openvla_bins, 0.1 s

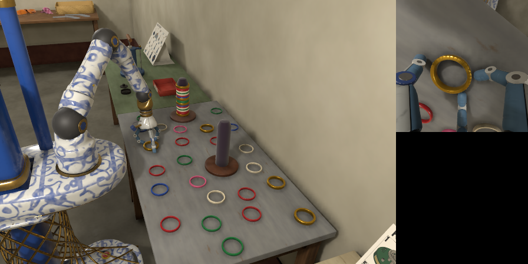R -236 59 1500, 5 93 38, -39 -33 86, 80, tips 0 -81 146, 27 16 132, -27 16 132. Base. Camera 837, 2 -85 -52

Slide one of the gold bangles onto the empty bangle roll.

128 128 128 128 128 128 127 128 136 131 128 128 128 128 128 128 128 128 128
